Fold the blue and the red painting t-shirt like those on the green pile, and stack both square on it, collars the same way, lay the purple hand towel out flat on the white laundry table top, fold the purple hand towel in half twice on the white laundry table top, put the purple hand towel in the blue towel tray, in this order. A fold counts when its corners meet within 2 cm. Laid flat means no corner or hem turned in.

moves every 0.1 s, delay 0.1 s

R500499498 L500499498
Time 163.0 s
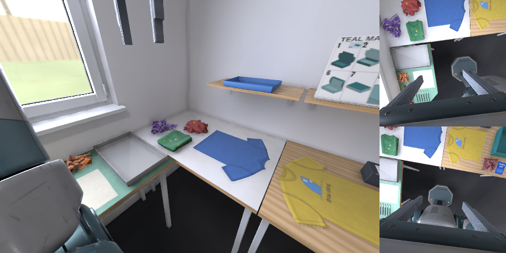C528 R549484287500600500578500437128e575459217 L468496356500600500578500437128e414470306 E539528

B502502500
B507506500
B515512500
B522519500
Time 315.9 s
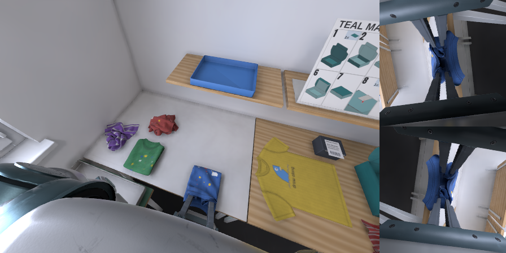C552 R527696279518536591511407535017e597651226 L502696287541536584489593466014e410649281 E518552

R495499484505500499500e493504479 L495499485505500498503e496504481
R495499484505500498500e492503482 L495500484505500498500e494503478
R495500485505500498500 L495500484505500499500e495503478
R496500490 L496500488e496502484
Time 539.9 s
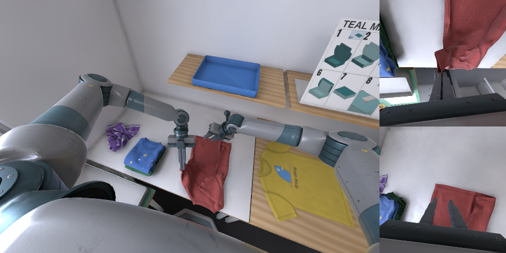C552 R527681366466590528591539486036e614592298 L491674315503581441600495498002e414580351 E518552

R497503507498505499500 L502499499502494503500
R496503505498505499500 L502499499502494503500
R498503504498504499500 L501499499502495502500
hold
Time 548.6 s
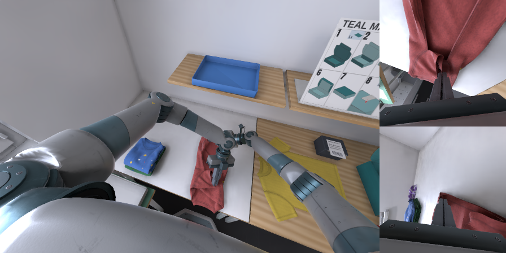C552 R532698374421553531553584490002e604626278 L533695302487586452596524517002e468596347 E518552

hold
hold
R499499500 L498500499
hold
hold
L499499499
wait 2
R501498499 L500499499
R503497499501500501500 L501500498
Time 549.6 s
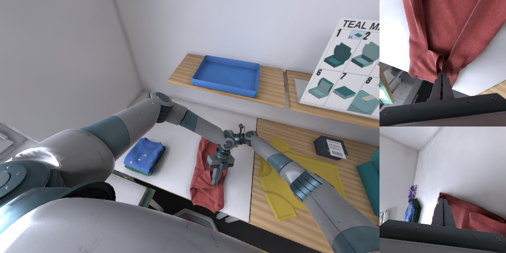C552 R532698374421553531553584490002e603626278 L533695302487586452596524517002e468596347 E518552

R508497500501499502500 L502500497
R511498499 L503501495500501501500
R512498499501499502500 L503501495
R512499499501500502500 L503502495501501502500
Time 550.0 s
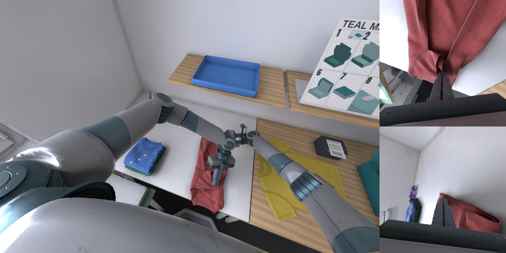C552 R534697375420552531552585491002e603626278 L534696301486586452596525516002e469597346 E518552

R511499498
R508499498 L501501497
L500500498501500501500
R501499499
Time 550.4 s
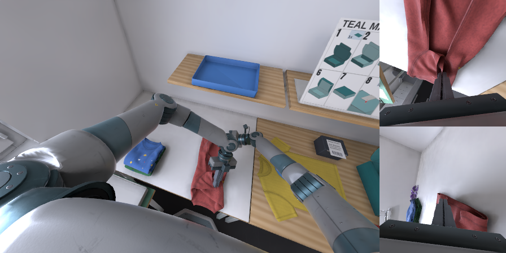C552 R538697374419550531550586492002e604626277 L534696300484587452595526516002e471597345 E518552

hold
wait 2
R502499498500500501500 L499500499500500499500
R505499498 L498501499
R507499497
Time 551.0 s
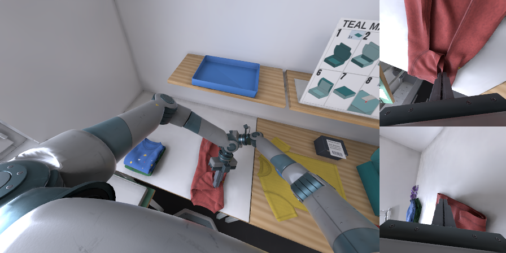C552 R538698374419550531550586492002e604626277 L534696300484587453595526516002e472597345 E518552

R507498497499500500513 L498500500500500499512
R505496497 L499498500
R502493498500500500514 L500497499500500500520
R501492498 L501497498
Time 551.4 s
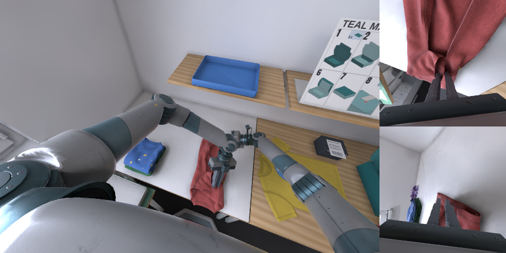C552 R541697374419550531549586491015e605626277 L534697300485587453595525516014e471597345 E518552

R501492498 L501497497
R502494498e504495503 L501498498
Re502496504
hold
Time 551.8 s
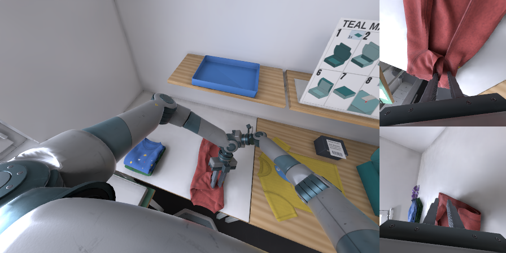C552 R542695373419549531549587491026e607625276 L535696300485587453595526516029e471597345 E518552

hold
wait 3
R498498499
hold
hold
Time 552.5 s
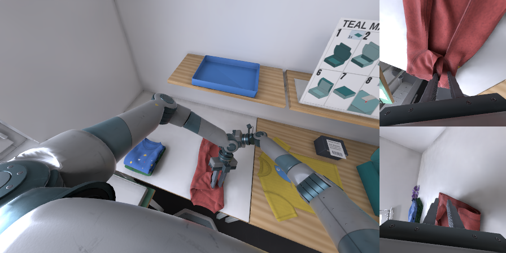C552 R542695373419549531549587492026e608625276 L535696300485587453595526516029e471597345 E518552

hold
R502498498500500499504 L502500496
R505498497 L504501494
R507497497 L506501491
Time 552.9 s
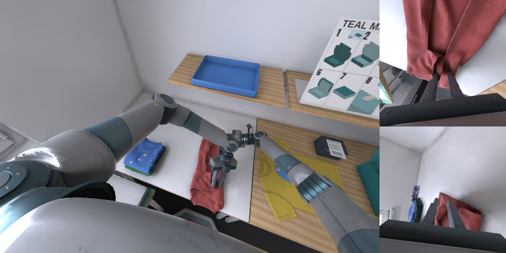C552 R542695373419549531549586492030e608625276 L535696299485587453595526516029e472597345 E518552

R507497496 L507501491501499500500
R507496496 L508501490
R507496496500500499500 L510500490
R507495497500500498500 L512499489500500500500
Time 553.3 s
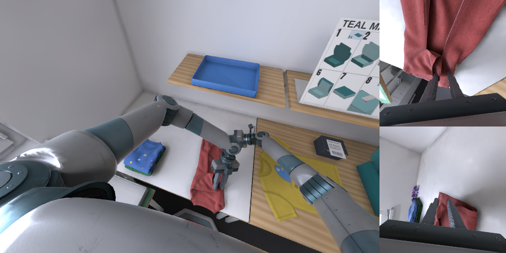C552 R544694373419550531550586492030e610624275 L537697297485587453595526517029e474598344 E518552

R507495497501500497500 L513497489
R507494496501500497500 L512496490
R507494495501500496500 L510495492
R508493494501500495500 L506493496502501498500e506493501
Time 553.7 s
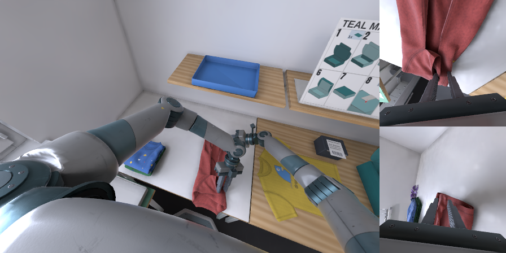C552 R547693372420552531552585492030e613623273 L542696294485587453595526517029e478599342 E518552

R507492494501499495500 L503489499503502496500
R507491493502499495500 L500484502504503494500
R507490493502499495500 L499480503504504494500
R507490492502500494500 L499478505505504493500
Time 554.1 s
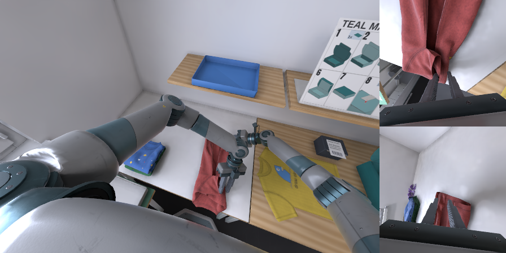C552 R550691370423556532557582493030e618621271 L544693293487589456596522516029e479596343 E518552

R507490491502499493500 L499478505505504493500
R507490491502499493500 L498481506505505493500
R507491492502498493500 L495483508505507494500
R507492492502497493500 L492485511505508494500
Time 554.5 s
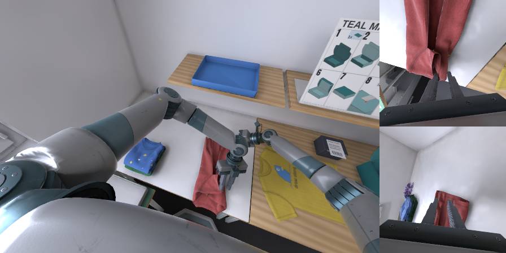C552 R553688368427561533563578496030e624617269 L544687295492592462598514512029e476590347 E518552

R507491492503496493500 L488486513505509494500
R507491492503496493500 L484486517506509494500e483480512
R507491491504496493500 L480486519506509494500e479478513
R506491491503496492500e512485501 L477485523506509493500
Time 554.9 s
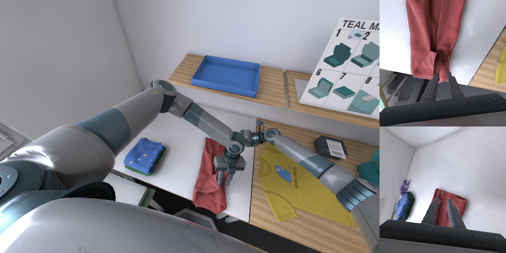C552 R555685365431565532569572500030e629613268 L540682299495595468600506503029e471584350 E518552

R507491491504496492500e512484501 L474486524506510493500
R506491492503496491500 L472487527507511493500
R507493492504496491500 L470488528507511493500
R506493492504495491500 L470490529507511492500
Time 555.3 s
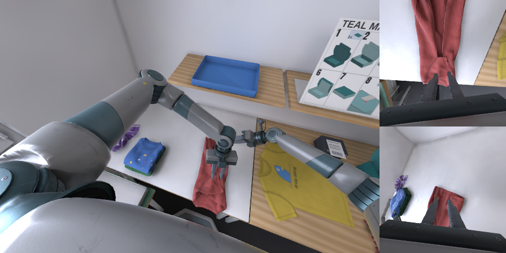C552 R558683362436570532575565507030e634607267 L533677307500597476600498492029e462577355 E518552

R506493491504495491500 L470491529507511492500
R506493492504495491500 L473492528507511492500
R506494492503495491500 L475494526507511493500
R505494492504495491500 L479496524507511493500
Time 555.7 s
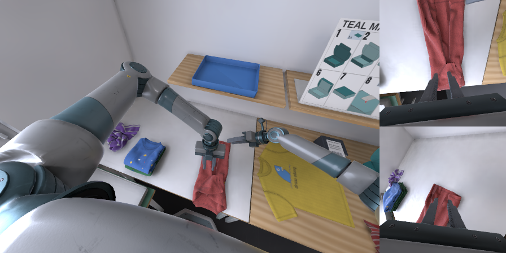C552 R561681360442575532581557514030e637603266 L523675317506598484597490478029e448572357 E518552

R506495492504494491500 L482498522507512493500
R505496491504494492500 L484499521506512493500e475491500
R505495492503493492500 L486499520506512494500
R505495492503493492500 L486499520506512494500
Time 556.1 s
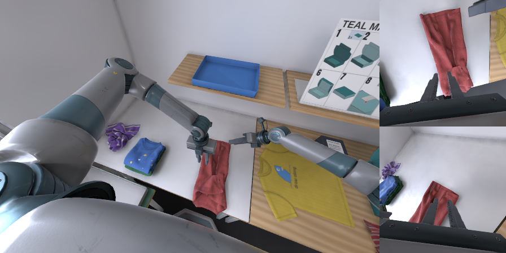C552 R563680357448579532585547522030e640600266 L517674325513599490592484464029e437569358 E518552

R505496492503493492500 L487499519507512494500
R504497492504493493500 L487499518507512494500
R504496493504494493500 L487500517506512495500
R504496493503494493500 L489500516506512495500
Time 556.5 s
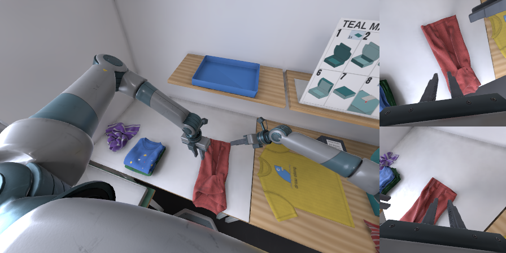C552 R565678355453582531587539530030e641597266 L513674332519598495585481451029e429566357 E518552

R504497494503494493500 L490500516506511495500
R503498494503494494500 L491499515506510495500
R503498494503494494500 L491499515505510495500
R502498494503495494500 L492499513505510495500
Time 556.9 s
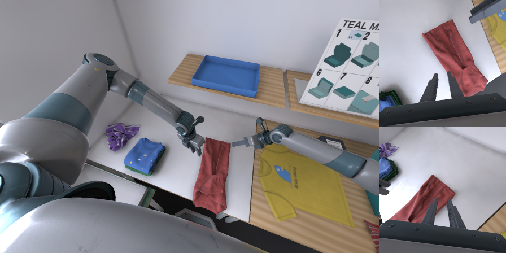C552 R566678353457584532587531538030e643596265 L509674338524597499576480439029e422565356 E518552

R503498494503495494500 L493500513505509495500
R502498494502495494500 L494500511505509496500
R502498495502495495500 L494500511504508496500
R502499495502495495500 L495500509504508496500
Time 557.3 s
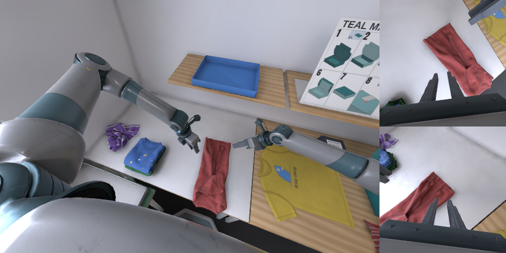C552 R567677352461586532587523544030e643594265 L507674342529596501568480429029e417564355 E518552

R502500495502495496500 L496500509504507496500
R502499495501496496500 L497500508504507497500
R501499496501496497500 L497500507503506497500
R501499496501496497500 L497500506503506497500e492503497
